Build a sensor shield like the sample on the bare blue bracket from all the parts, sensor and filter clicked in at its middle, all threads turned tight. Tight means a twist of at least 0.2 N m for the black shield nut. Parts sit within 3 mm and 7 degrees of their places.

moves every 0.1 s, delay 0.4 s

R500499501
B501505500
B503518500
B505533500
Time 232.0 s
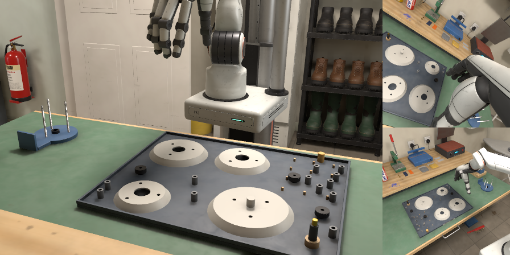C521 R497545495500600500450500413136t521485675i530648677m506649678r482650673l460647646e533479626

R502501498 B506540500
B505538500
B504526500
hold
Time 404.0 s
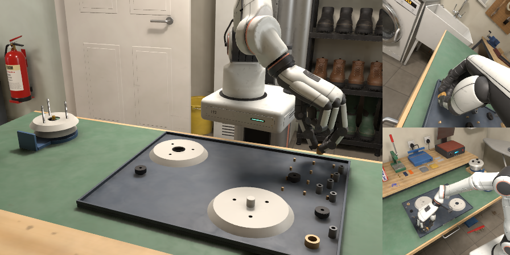C521 R570596471509599495587490451003t522554676i534580678m509578678r486558581l469559573e541477572

R448494515501514501500
R449494515501513501500
R449494514501513502500
R448493515501514502500
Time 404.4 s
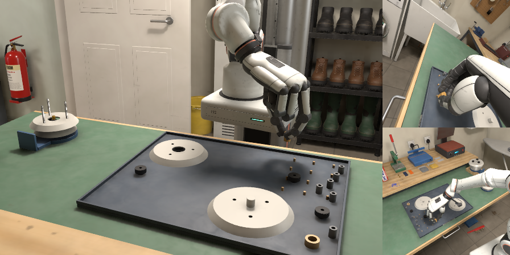C521 R548592476509599493575489435003t522554676i534580678m508577677r486561580l469559573e539475582

R448493515501514501500
R447494515501514501500
R448494514501514501500
R449494514501514502500
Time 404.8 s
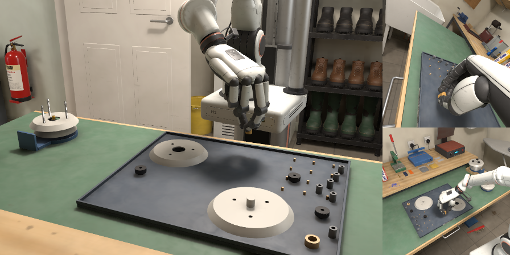C521 R526589482508599492561489421003t522554676i534580678m508577677r486561579l469559572e538474589

R448494514501514502500
R448493514501514501500
R448493514501514501500
R449494514501514502500
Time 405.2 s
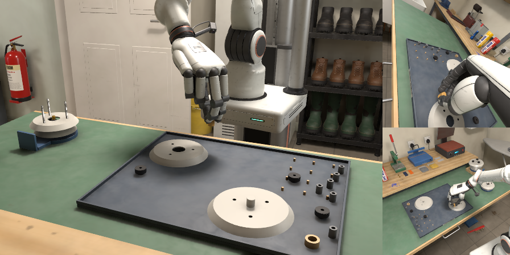C521 R504586488506599490542489410003t522554676i534580678m508577677r486561579l469559572e537474591

R449494514501514502500
R449493514501514501500
R448493514501514501500
R448494514500514501500
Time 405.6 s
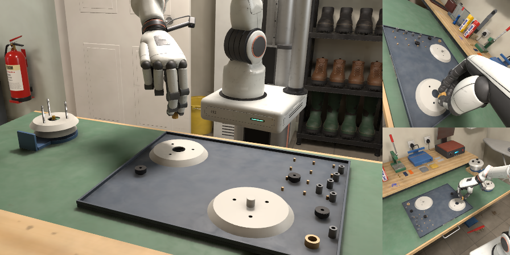C521 R481583494504599490523489403003t522554676i534580678m508577677r486561579l469559572e535474591

R449494513500514502500
R448494514501514502500
R448493514501514501500
R448493514500514501500
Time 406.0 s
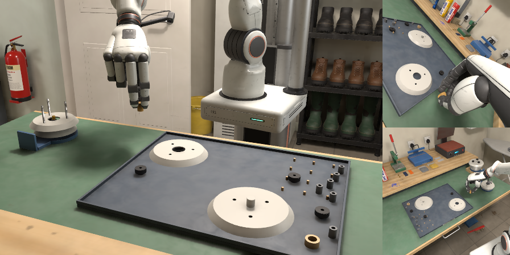C521 R459580500502599490502490401003t522554676i534580678m508577677r486561579l469559572e529475589

R449493513500514502500
R450493513500514502500
R449496514500514502500
R451502513500514501500
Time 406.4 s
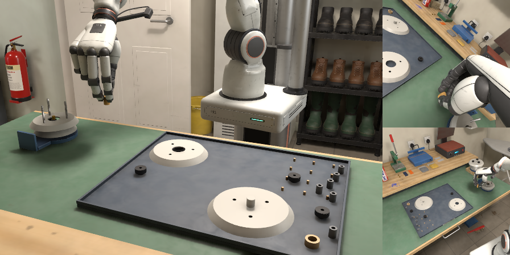C521 R436578506500600490481490402003t522554676i534580678m508577677r486561579l469559572e521477588

R458508511500512501500
R470512508500509502500t500520493i497487495m500493497
R483511505500505502500
R493505501
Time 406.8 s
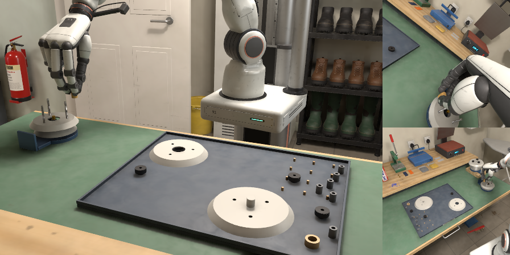C521 R414576512498600491462490408003t522554676i534580678m508577677r486561579l469559572e512480586

hold
R501499500
hold
R501504500500502500500
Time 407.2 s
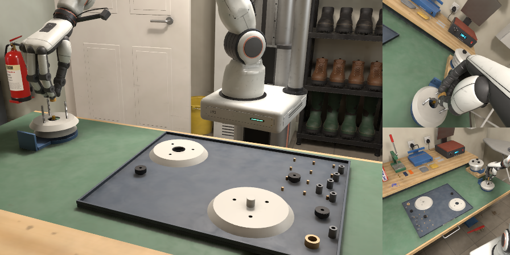C521 R402580515497600491452490413003t522554676i534580678m509577678r486561580l469559572e507483585

R500513500500503499500
R500519500499503498500
R500520500
R501515501
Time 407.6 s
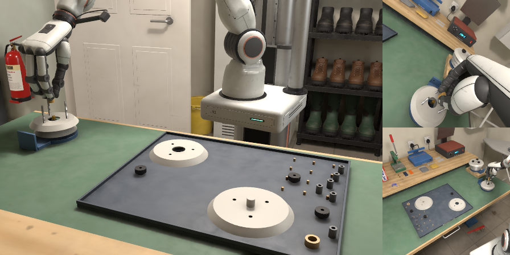C521 R402580515496599491452490413003t522554676i534580678m509577678r486561579l469559572e507483585

hold
hold
hold
hold
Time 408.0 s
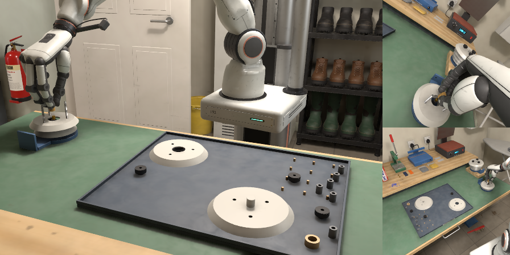C521 R402589515498600490448491415003t522554676i534580678m509577678r486561580l469559572e504484584

hold
R501499500
R502499500
hold
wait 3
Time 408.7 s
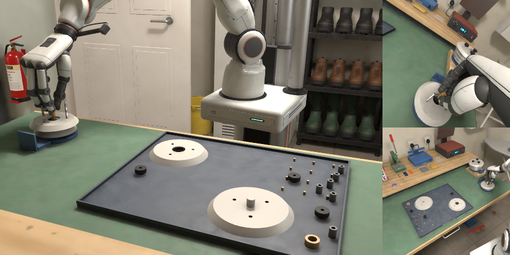C521 R402589515497599490448490415003t522554676i534580678m509577678r486561579l469559572e504484584

R502499501
R502501501
R502503501
R501505501
R501505501
R501499501
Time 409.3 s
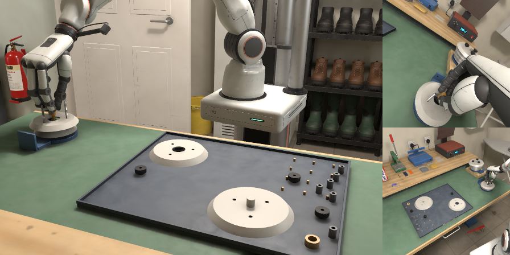C521 R402590515497599490448490415003t522554676i534580678m509577678r486561579l469559572e504484584

hold
hold
hold
hold
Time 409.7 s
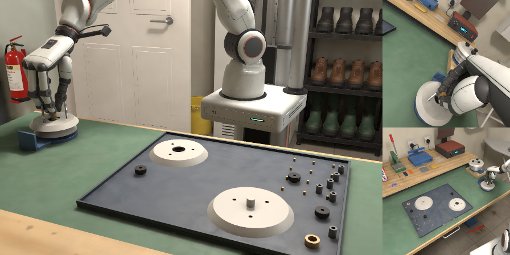C521 R403590515497599490448490415003t522554676i534580678m509577678r486561579l469559572e504484584

hold
R501499500
R501498500
R501497500
R500497500
R500498500501500500500
R500501501
R500503500
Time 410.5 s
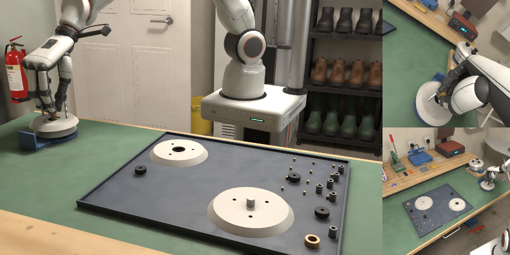C521 R403590515498599490448490415003t522554676i534580678m509577678r486561579l469559572e504484584

R501504501
R501504500
R501504500
R501504500
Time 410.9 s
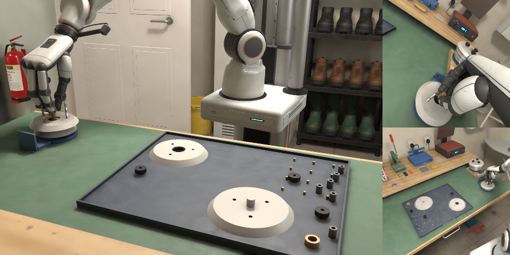C521 R402590515498600491448491415003t522554676i534580678m509577678r486561579l469559572e504484584

R501502501
hold
hold
R501499500
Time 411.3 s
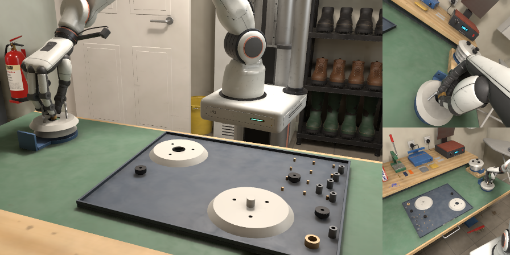C521 R402593515498600491448491415003t522554676i534580678m509577678r486561579l469559572e503485583

hold
hold
hold
hold
hold
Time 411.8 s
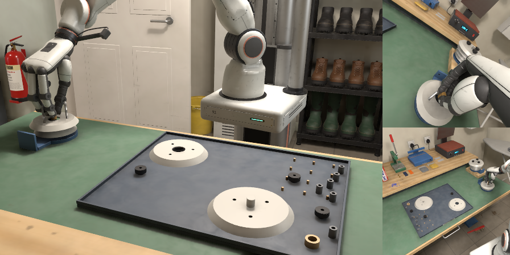C521 R402592515498600491448491415003t522554676i534580678m509577678r486561579l469559572e503485583

R501500501
R501502501
R501504501
R501505501
R501507501
R501509501
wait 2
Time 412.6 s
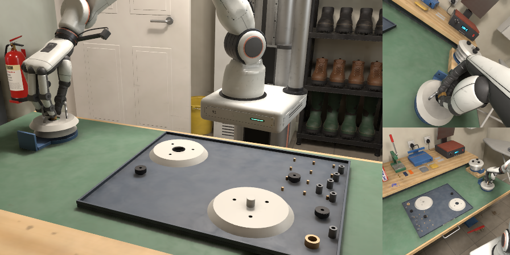C521 R402593515497600491448491415003t522554676i534580678m509577678r486561579l469559572e503485583

hold
R501506500
R501504500
R501501501
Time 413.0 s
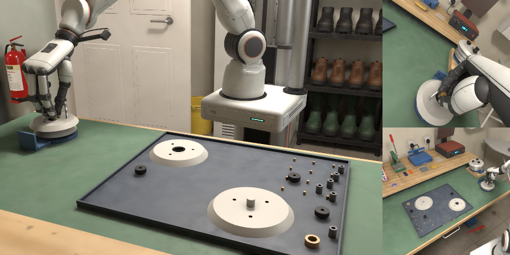C521 R402593515497600491448490415003t522554676i533580678m509577677r486561579l469559572e503485583

R501500501
R501500500t500519493i497486494m500493497
hold
hold
Rt500515495i498490496m500495498
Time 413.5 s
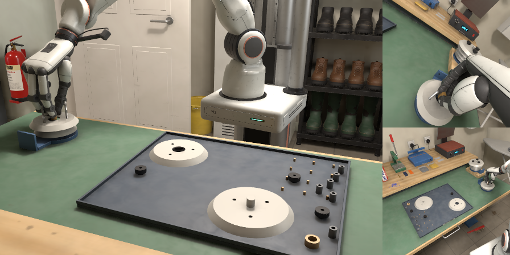C521 R402593515497600491448491415003t522554676i534580678m509577678r486561579l469559572e503485583

R501499501t500505498i499497499m500498499
Rt500499500i500501500m500501500
Rt500499500i500501500m500501500
Rt500498500i500501500m500502500
Rt500498500i500502500m500503500
Rt500496500i499503500m500504500
Rt500498500i499503499m500504500
Rm500503500
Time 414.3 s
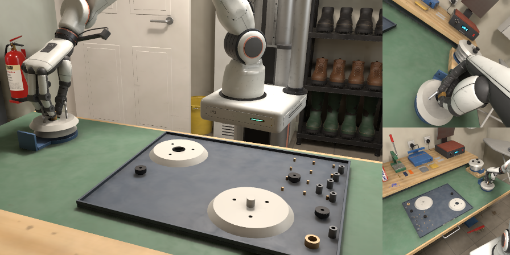C521 R402593515498600491448491415007t522552676i534582678m509579678r486561579l469559572e503485583

Ri500503500
hold
Ri500503501m500499500
R500496500i500503501
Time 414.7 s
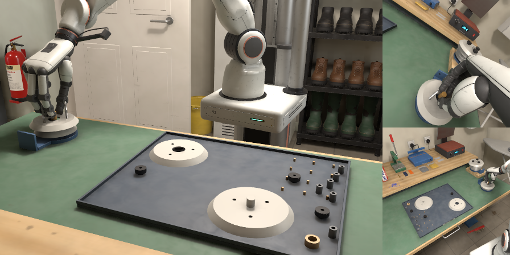C521 R403593515498600491449491415013t521549676i533584677m509584678r486561579l469559572e503485583

R500486500
R500475500i500503501m500499500
R500471501r501500500l499500500
R500474501i501499500m500502500r501498505l500498503
R500483500t500499500r500498505l501496505
R501494500i500498500r499496506l501499506
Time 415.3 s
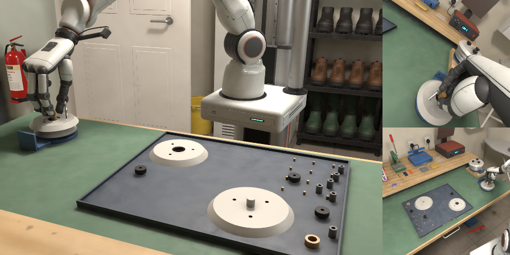C521 R402589515497600491449491415014t522549676i533586678m509583678r486561579l469559572e505484584

Rr499498507l501499504
Rr500499506
Rr500500502l501500502
Rt499493502i500509502m500496497l500500502
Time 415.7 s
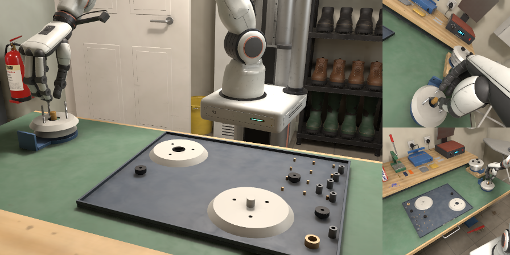C521 R402581515498600491448491415015t522549676i534586678m509585678r487559584l469556576e507483585

Rt499474504i498530504m498481479l500500502
Rt500456503i497548502m499475453r500500502l500500502
Rt501451498i493547497m500485441r500500503l501500502
Rt501464496i493534494m502498453r500500503l501500502
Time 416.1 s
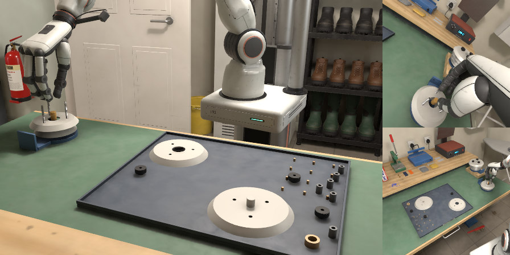C521 R402581515498600491448491415016t521548676i533585678m509585678r486557590l469556580e507483585

Rt500478495i491516495m501502475r500500503l501500502
Rl500499502
hold
Rt500498500
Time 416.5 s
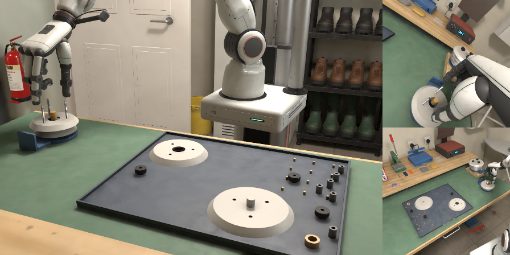C521 R402581515498600491448491415078t521500679i528638680m508561621r486557591l469556583e507483585

hold
R504499499t500510502i500490502l501500500
R515498493500499500500t500516502i500485502
R528498486500498500500t500515501i500484501
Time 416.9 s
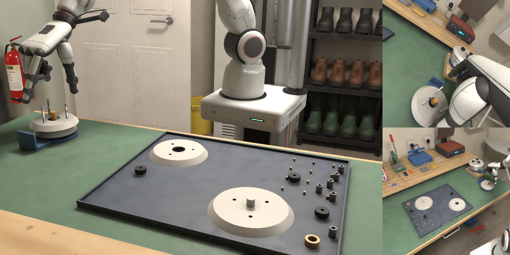C521 R402581515498600491448491415098t521485675i521648676m509562606r486557594l469555585e507483585

R539501481501498500500t500510500i500489500
R546503477501497500500t500510500i500489500
R549505475501497500500t500511500i500488500
R550505475501497500500t500511500i500489500
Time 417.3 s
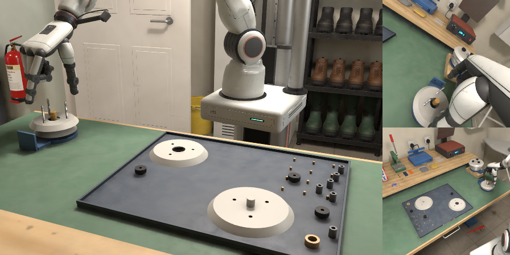C521 R406581513498600491449491414080t521497677i521635678m509562606r486557594l470555585e511481585

R549506476501497499500t500509500i500489497
R548505476500497499500t500509499i500488488
R549506475500497499500t500509495i501488482
R550505475500497499500t500509489i502489482
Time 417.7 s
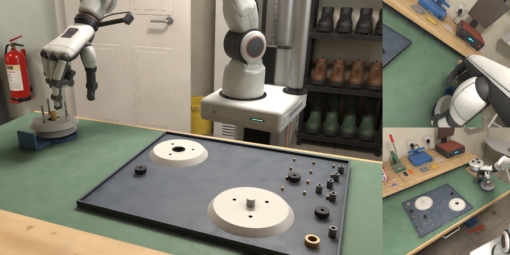C521 R426583502497600493452492412060t521510677i521620678m509562606r486557594l470555585e522477585

R550506475501497499500t501510483i502490490
R549505475501497499500t501505488i502490496
R549505475500497499500t501505489i500497499
R549506475500497499500t501508494i500497500
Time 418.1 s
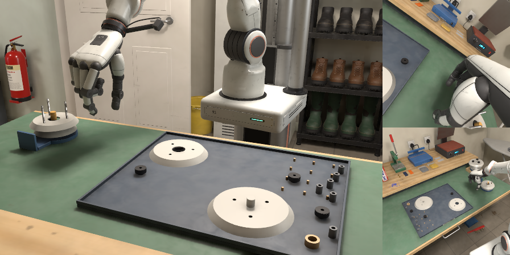C521 R447585491498600494456493410039t521522674i522603663m509562606r486557594l470555585e530475586

R549506475500497499500t500505499i500499500
R549505475500497499500t499500503i500496499m500500498r500501498l500500498
R550504475500497499500t500499499i500498500m500500501r500501500l500501500
R549505475500497499500t501505497i500499500m500500501l500500501
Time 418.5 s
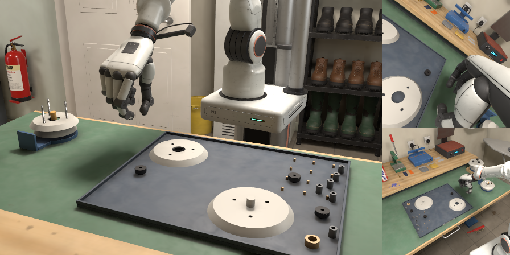C521 R468588481499600495460495409026t523531658i524595656m509562605r486557594l470555585e535475586

R549506475500497499500t501499498m500500501r500500501l500500501
R549505475500497499500t501501499
R550505475500497499500t501501499
R550505475500497499500t501505498i501497499m500500498r500500498l501500498
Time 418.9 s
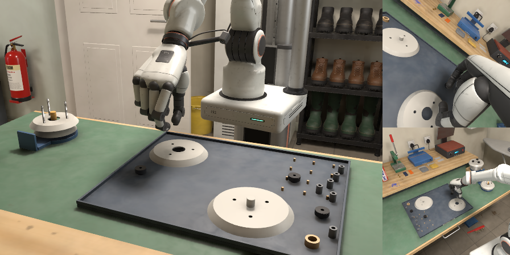C521 R490591469499600496464496407022t523534657i524592656m509562605r486557593l470556584e537475584

R550506475500497499500t501506499i501496499m500499495r500500496l501501496
R550506475500498499500t500501500i500501500m500500499r499500500l501500500
R548506477500498499500t500501501m500501503l500500502
R548506476500497499500i499502501m500500503r500500503
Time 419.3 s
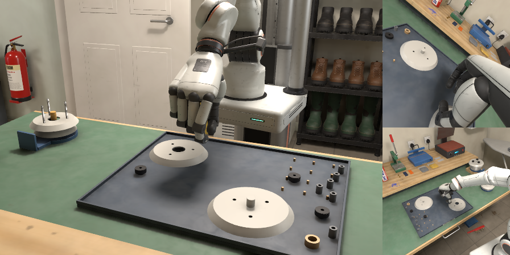C521 R511594458499600498468498405019t524536655i524593656m509562605r486557594l470555585e539476577

R549505475500497499500t500501500m500500502
R548505476500497499500
R546505477500497499500
R543507479500497499500
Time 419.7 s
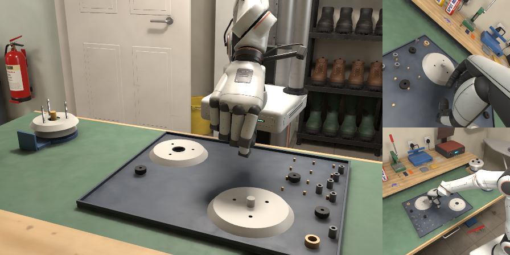C521 R532596447499600499471499404016t524540655i525593656m509562605r486557593l470556584e543479568

R530509485
R518510492499499499500
R508506497m500501500
hold
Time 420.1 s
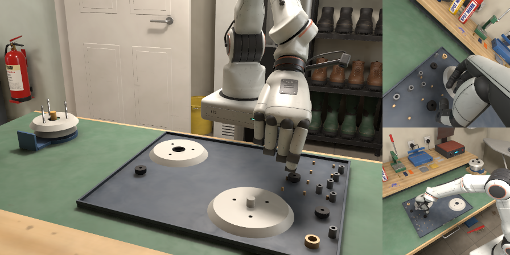C521 R553599436499600501475500403015t524540654i524592657m509561605r486557594l470556585e549484557

hold
hold
R499499501500500500500
Rt500501500i500498500
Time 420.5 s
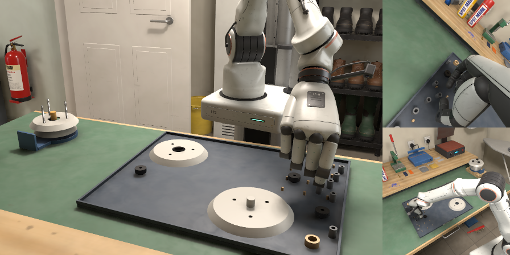C521 R561603433500600501477500403015t524540654i524592657m509562605r486557594l470556585e551485554

R501504501t500505500i501495500
R504511501i501495500
R504516501i501494500
R502516501t500502500i500494500
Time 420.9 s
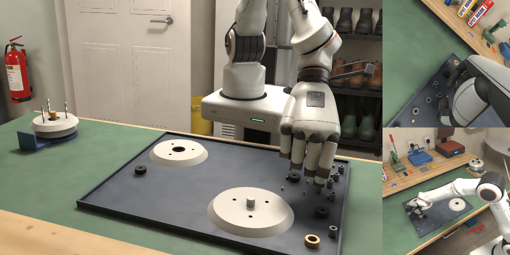C521 R560603433500600500477500403015t524540654i524592657m509562605r486557594l470556585e550485554

R500510501t500502500i500494500
Rt500502500i501494500
Rt500503500i501494499
Rt500504500i501494499
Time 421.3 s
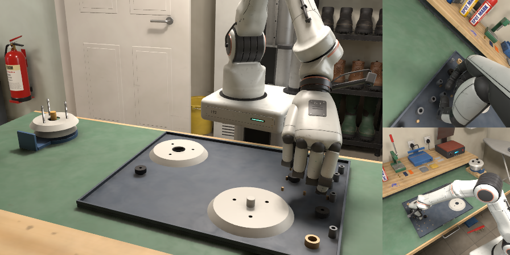C521 R562609433500600501477501403007t524545655i525585657m509562605r486557594l470556585e551487551

Rt500504500i500495500
R500499501t500501499i500499499r500500499
Rt500503498i500497498m500500497r500500496l500500497
Ri501497497m500499495l501500496
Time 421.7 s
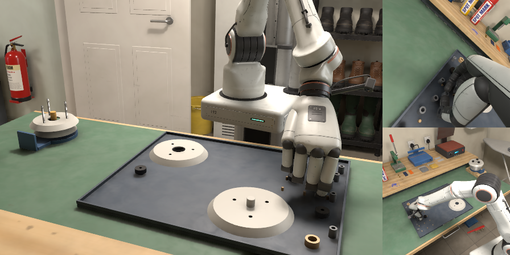C521 R562610432500600500477500403001t524548655i526579657m509562605r486557594l470556585e551488551

Rt501504499i501495498m500500495r500500496
Rm500500495r500500496l501501496
Rm500500496r500500496
R498499502m500500496r500500496l500501497
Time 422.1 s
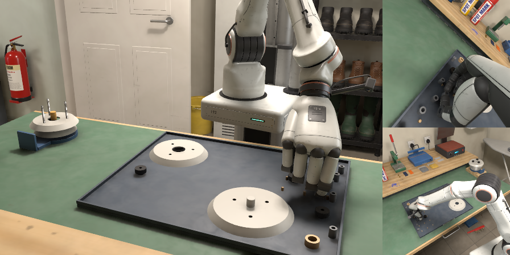C521 R562610432500600500477500403000t524549654i526578657m509562602r486557591l470556582e551488551

Rt500504498m500500496r499501496l500501497
Rm500500496l500501497
hold
Rm500501497r500502498l500501498
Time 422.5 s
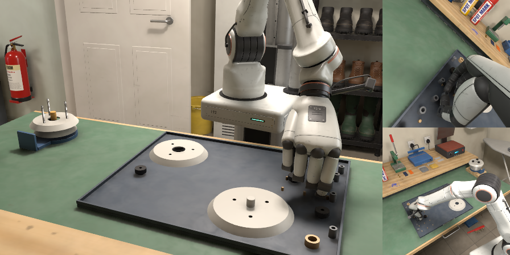C521 R562610433500600500477500403000t525549655i526578657m509562597r486557586l470557578e551488551

R500495501
R500483501
R497470503
R489462507500501500500
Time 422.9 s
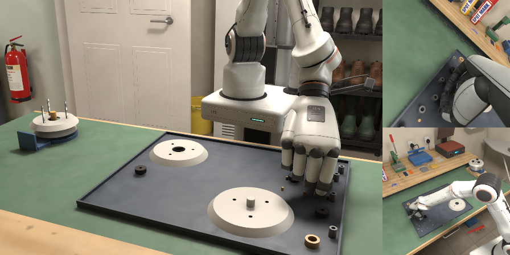C521 R561610433500600500477500403000t524549654i526578657m509562592r486558583l469558575e551488551

R477464513500503500500
R465478520501505500500
R456491525501506500500
R451497527501507500500
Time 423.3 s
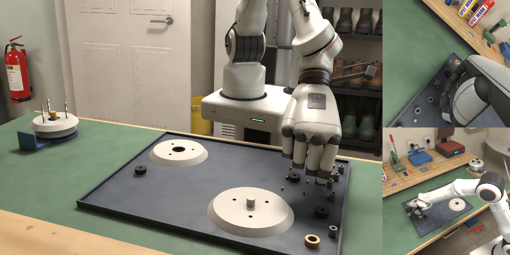C521 R560600434500600500476500403000t524549654i526578657m509563591r486560582l469559574e550484557

R451496528500507500500
R452496527500507500500
R452496527501507500500
R451496527501507501500
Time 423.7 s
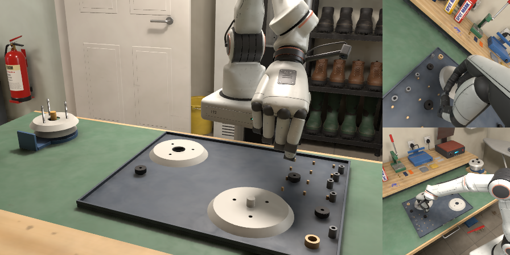C521 R542594443500600500468500405000t524549654i526578657m509563591r486560582l469559574e545479567

R451496527501507501500
R452496527501507501500
R452496527501507501500
R451496527501507501500
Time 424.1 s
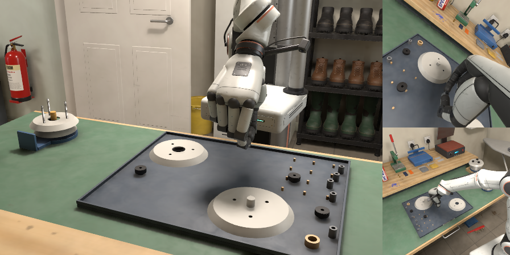C521 R521592455501600500458500409000t524549654i526578657m509563591r486560582l469559574e541476576

R452495526500507501500
R452496527500507501500
R451496527501507501500
R451496527501507501500
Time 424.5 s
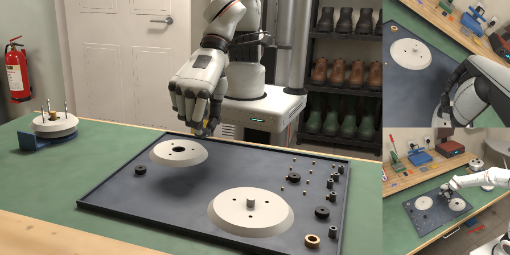C521 R500591466501600500449501414000t524549654i526578657m509563591r486560582l469559574e539475583

R450496527501507501500
R451495527501507501500
R451495527501507501500
R451496527500507502500
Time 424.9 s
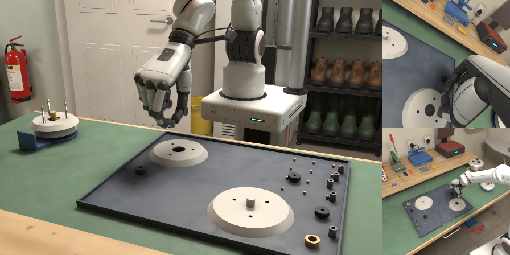C521 R479589477501600500440501420000t524549654i526578657m509563591r486560582l469559574e538474587

R451497527500507501500
R452496527501507501500
R451495527501507501500
R451496527501507501500
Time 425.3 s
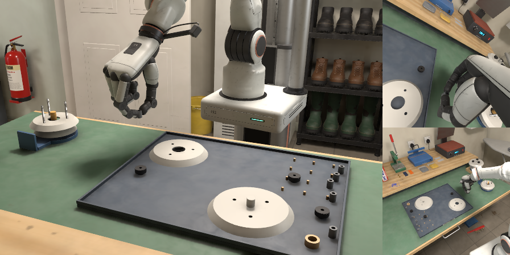C521 R458588489501600500432501426000t524549654i526578657m509563591r486560582l469559574e535475587

R452496527501507502500
R452496527501507502500
R452496527500507501500
R451496527500507501500
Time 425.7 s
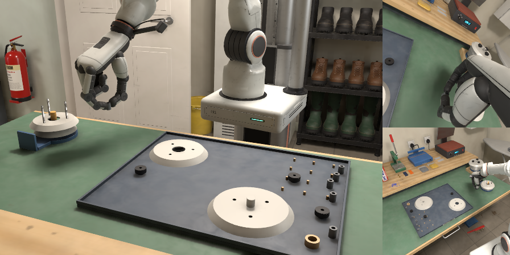C521 R437586500502600500425501434000t524549654i526578657m509563591r486560582l469559574e529476586

R453496526501507501500
R454496526501507502500
R458496524500506502500
R466496519500505501500
